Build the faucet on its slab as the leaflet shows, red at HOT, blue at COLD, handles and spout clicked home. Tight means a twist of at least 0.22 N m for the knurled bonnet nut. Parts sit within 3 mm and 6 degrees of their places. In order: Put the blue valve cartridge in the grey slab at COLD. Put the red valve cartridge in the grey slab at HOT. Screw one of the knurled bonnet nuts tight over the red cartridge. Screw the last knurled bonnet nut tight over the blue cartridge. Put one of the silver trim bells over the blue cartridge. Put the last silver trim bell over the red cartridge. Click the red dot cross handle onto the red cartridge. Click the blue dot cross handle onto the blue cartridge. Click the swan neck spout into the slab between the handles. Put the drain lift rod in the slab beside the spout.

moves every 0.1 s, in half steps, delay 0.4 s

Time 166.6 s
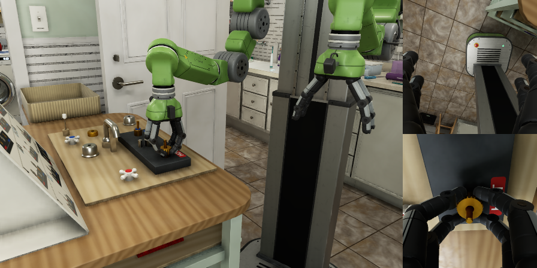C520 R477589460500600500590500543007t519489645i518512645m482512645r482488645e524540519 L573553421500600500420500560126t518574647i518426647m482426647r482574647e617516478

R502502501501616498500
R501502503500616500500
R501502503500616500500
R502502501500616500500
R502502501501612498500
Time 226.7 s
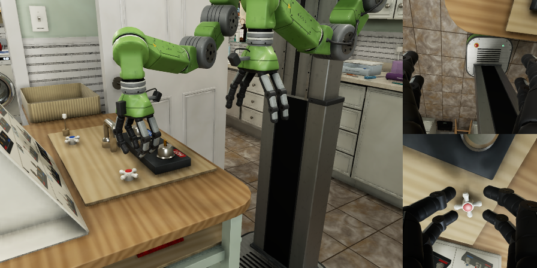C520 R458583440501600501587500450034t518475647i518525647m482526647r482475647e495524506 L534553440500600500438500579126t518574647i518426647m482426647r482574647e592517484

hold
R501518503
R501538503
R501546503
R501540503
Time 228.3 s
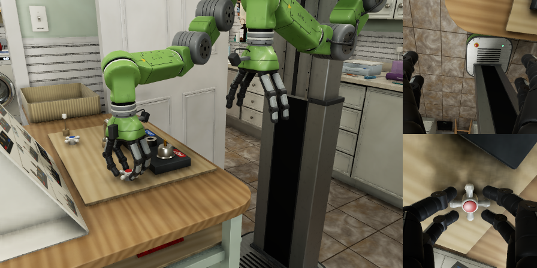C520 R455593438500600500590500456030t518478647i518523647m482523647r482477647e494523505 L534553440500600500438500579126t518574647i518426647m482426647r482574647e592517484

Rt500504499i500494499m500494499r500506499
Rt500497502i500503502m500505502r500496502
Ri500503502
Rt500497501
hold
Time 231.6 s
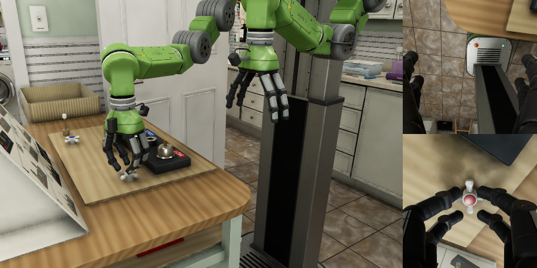C520 R456592438500600501590500456019t518482646i518517647m482517647r482482647e494523504 L534553441500600500438500579126t518574647i518426647m482426647r482574647e592517484

hold
R501480503
R499462502
R499452502
R499456502
R501470503
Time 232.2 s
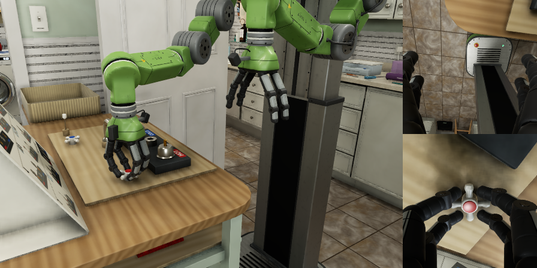C520 R456595438500600500590500456019t518482646i518517647m482517647r482482647e494523504 L534553441500600500438500579126t518574647i518426647m482426647r482574647e592517484

hold
hold
hold
R501518503
R501536503
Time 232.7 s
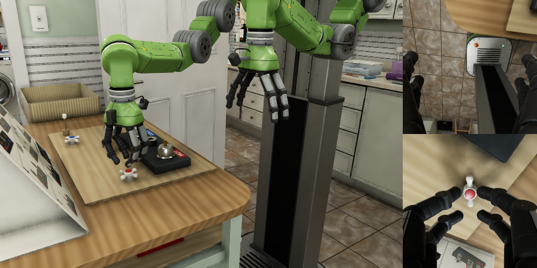C520 R455585438500600500590500456019t518482646i518517647m482517647r482482647e494523505 L534553441500600500438500579126t518574647i518426647m482426647r482574647e592517484

R501546503
R501542503
R501526503
hold
hold
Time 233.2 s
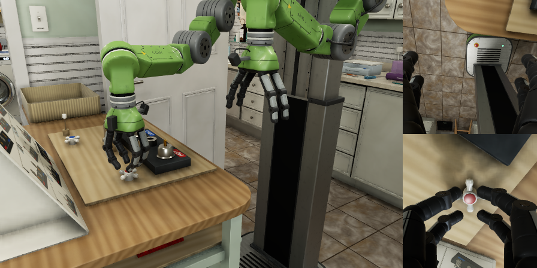C520 R456590438500600501590500456019t518482646i518517647m482517647r482482647e494523504 L534553441500600500438500579126t518574647i518426647m482426647r482574647e592517484

hold
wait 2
Rt500505500i500495500m500495500r500505500
hold
Rt500505500i500494500m500494500r500505500
Rt500505500i500494500m500494500r500505500
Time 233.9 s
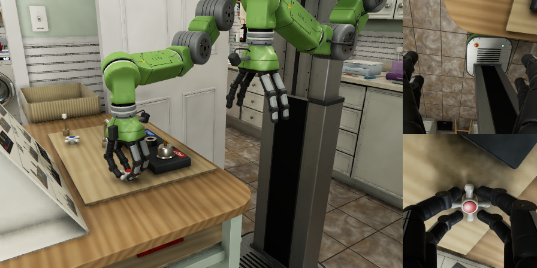C520 R456595438500600500590500456019t518482646i518517647m482517647r482482647e494523504 L534553441500600500438500579126t518574647i518426647m482426647r482574647e592517485

Rt500505500i500494500m500494500r500505500
Rt501500500i500499500m500499500r500503500
Rt500504498i500493497m500493497r500507497
Rt500508495i500486493m500487493r500513493
Rt500512494i500482491m500482491r500517491
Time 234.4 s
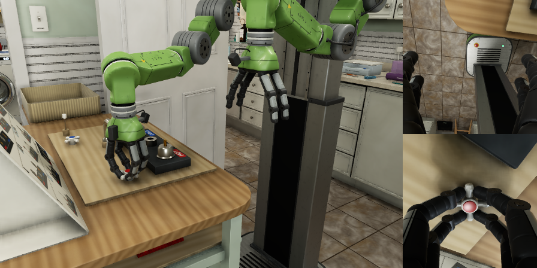C520 R456595437500600500590500456006t518489647i518511648m482511648r482488647e494523504 L534553441500600500438500579126t518574647i518426647m482426647r482574647e592517484

Rt500511495i500483492r500516492
R503486505
R508466509500504500500
R518446521500512500500
R533430534500522500500
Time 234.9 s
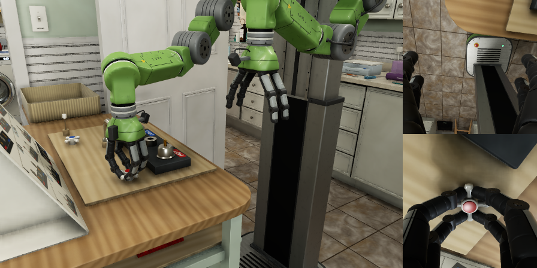C520 R456595438500600500590500456004t518490646i518509646m482510646r482489646e494523504 L534553440500600500438500579126t518574647i518426647m482426647r482574647e592517484

R547428549500532500500
R554438558500540500500
R561452565501544498500
R563462565503546499500
R554478558503540499500
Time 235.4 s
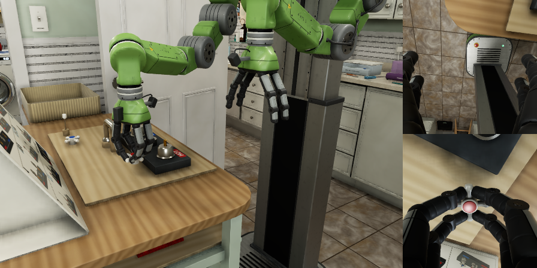C520 R462581444499600499582500443004t518490646i518509646m482510646r482489646e499529512 L534553440500600500438500579126t518574647i518426647m482426647r482574647e592517485

R540498543503530499500
R527508528503518497500
R513506513503508499500
hold
hold
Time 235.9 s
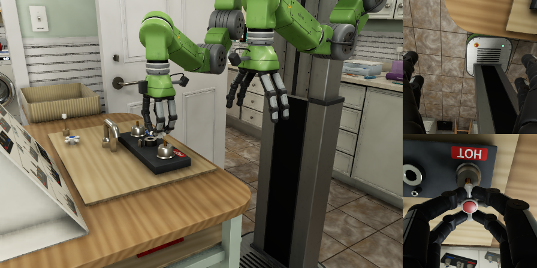C520 R475573459499600499558500418004t518490646i518509646m482510646r482489646e508535525 L534553441500600500438500579126t518574647i518426647m482426647r482574647e592517484

R501500503501500498500
hold
hold
R499502502500502500500
R500506500
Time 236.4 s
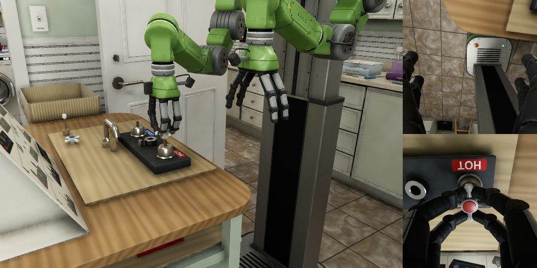C520 R477574460500600500555500416004t518490646i518509646m482510646r482489646e509535526 L534553440500600500438500579126t518574647i518426647m482426647r482574647e592517484

R500506500
R502506501
R501506503
R501508503
R501508503
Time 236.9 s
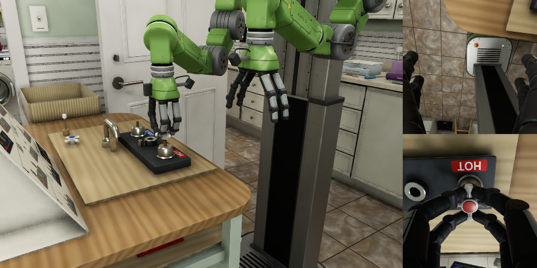C520 R477575460500600501554500416004t518490646i518509646m482510646r482489646e509535526 L534553441500600500438500579126t518574647i518426647m482426647r482574647e592517484

R501510503
hold
hold
hold
R501508503t500514494i500479489m500479490r500520490
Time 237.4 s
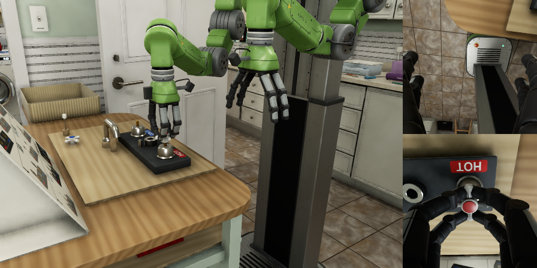C520 R477577460500600500554500416004t518490646i518509646m482510646r482489646e509536526 L534553441500600500438500579126t518574647i518426647m482426647r482574647e592517484

R501516503t500523488i500467479m500467479r500533480
R501520503t500530481i500458468m500458469r500541470
R501520503m500458468r500541469
R501528504m500459469r500541470
R501534504500500500500
R501534503
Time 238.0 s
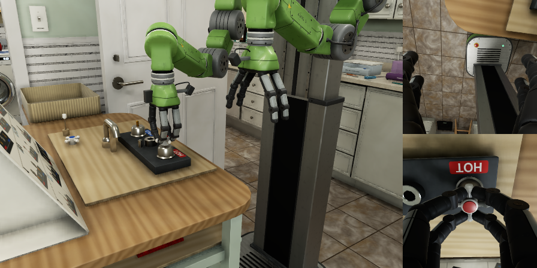C520 R477580460500600501554500416003t518490646i518509646m482509646r482490646e509538526 L534553441500600500438500579126t518574647i518426647m482426647r482574647e592517484

R501532503
R501518504
R501504504
R501502503
hold
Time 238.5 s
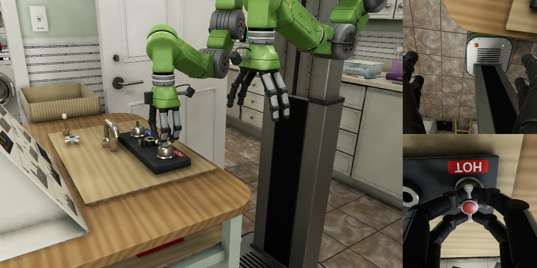C520 R477580460499600499554499416002t518491645i518508645m482509645r482490645e509538527 L535553441500600500438500579126t518574647i518426647m482426647r482574647e592517484

hold
hold
Rt501523487i500467479m500467479r500533479
R501504503t500508497i500488495m500488495r500512495
R501502503t500499500i500501500m500501500r500500501
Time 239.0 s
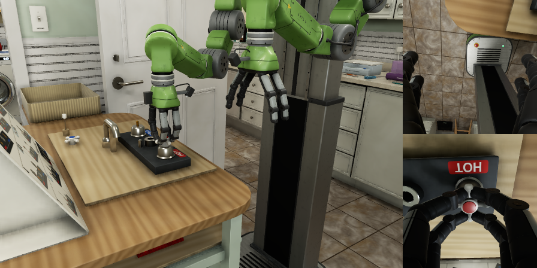C520 R477580460500600500554500416001t518491645i518508645m482509645r482490645e509538527 L534553440500600500438500579126t518574647i518426647m482426647r482574647e592517484

Rt500499500r500499500
Rt500499499i500501499m500501499r500499499
R501498503t500498499i500501499m500501499r500498499
R501482503t500497500i500503500m500503500r500497500
R497464503t500497500r500497500
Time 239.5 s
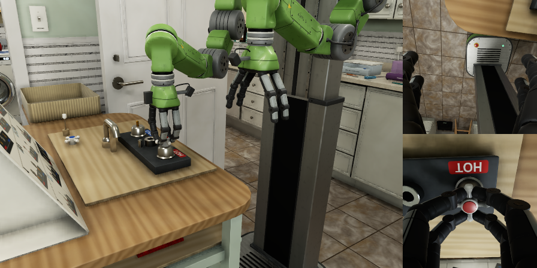C520 R477580460500600500554500416005t518489646i518510646m482511646r482489646e509538527 L534553441500600500438500579126t518574647i518426647m482426647r482574647e592517484

R480460508500498500500i500504500m500504500r500497500
R461468515500494500500t501498501i500504501r500498501
R431476523500488500500m500503501r500498501
R403480531500484500500t501498501i500502501
R382482539500482500500r500499500
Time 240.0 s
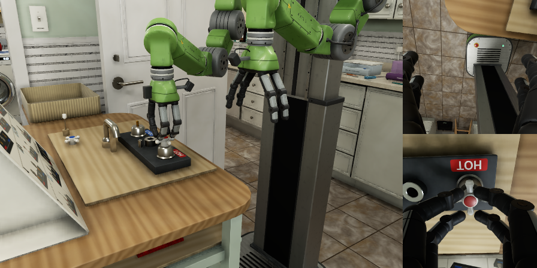C520 R475575460500600500554500416013t518485645i518514646m482514646r482485646e508536526 L534553440500600500438500579126t518574647i518426647m482426647r482574647e592517484

R373482546499480502500i500501500
R371488552499478502500
R374494557499478502500
R380500561501478503500
R386508563501478503500e439468511 Le498502499
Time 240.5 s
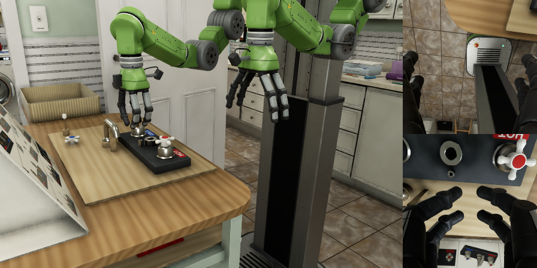C520 R449569468501600500566499425018t519483646i518517647m482518647r482483646e496530525 L534553440500600500438500579126t518574647i518426647m482426647r482574647e592517484

R392528565499480502500
R398548565499482502500
R406560566499482502500
R415556560499484504500
R433544549499488504500
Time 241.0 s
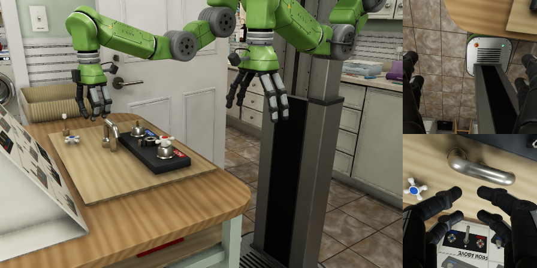C520 R417571484501600500579499439018t519483646i518517646m482517647r482483646e479522527 L534553441500600500438500579126t518574647i518426647m482426647r482574647e592517484

R455530534499492504500
R480514516
R496504505501498503500
hold
hold
